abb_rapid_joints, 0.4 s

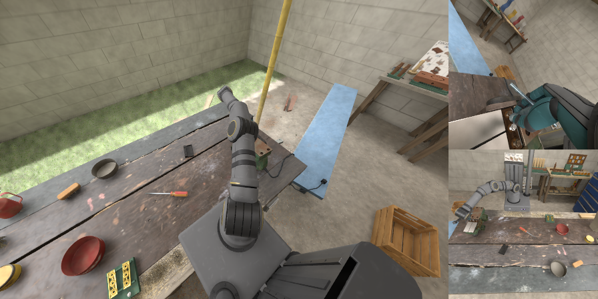R joints 45 65 31 43 -63 108 123, 402 -370 985, -19 0 -98, -86 -49 16, 3, tips 13 31 104, 20 46 105, 5 48 105. Torso joints 594. Base. Head -38 52. Camera -1 110 1560, 49 -39 -78, -62 -78 0
MoveAbsJ [45.4,65.3,30.5,43.3,-63.0,108.1,122.7], vmax, fine, tool0;
g_MoveTo 3.3;
Set_thumb [12.8,30.7,104.2];
Set_index [20.5,45.6,105.3];
Set_middle [5.2,47.6,104.7];
Set_torso [593.7];
Set_base [0.0,0.0,0.0];
Set_head [-38.3,51.5];

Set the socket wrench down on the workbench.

MoveAbsJ [44.0,51.3,39.4,71.1,-71.2,90.4,117.8], vmax, fine, tool0;
g_MoveTo 0.1;
Set_thumb [14.8,39.7,101.2];
Set_index [18.4,40.6,104.3];
Set_middle [5.2,42.6,102.7];
Set_head [-38.2,51.5];
